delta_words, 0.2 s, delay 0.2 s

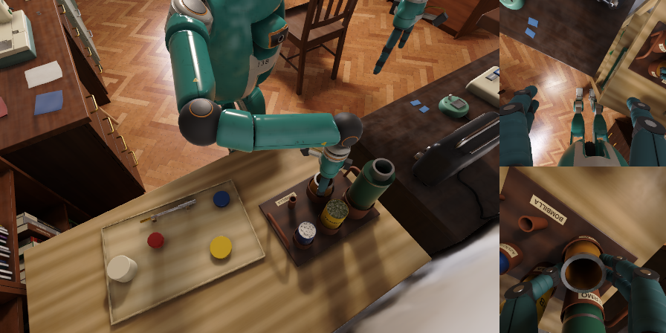R 192 659 359, 2 100 0, 39 -1 92, 47, tips 0 -32 145, 12 31 146, -12 32 146. L 375 450 648, 0 100 0, -61 -1 -79, 126, tips 0 75 145, 12 -74 147, -12 -74 147. Base. Camera 742, -3 84 53, 100 3 0

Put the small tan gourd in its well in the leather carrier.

R left 1 up 1 away 1 tipaway 0 open 9t500495500i500505500m500505500 L up 1 B500500500
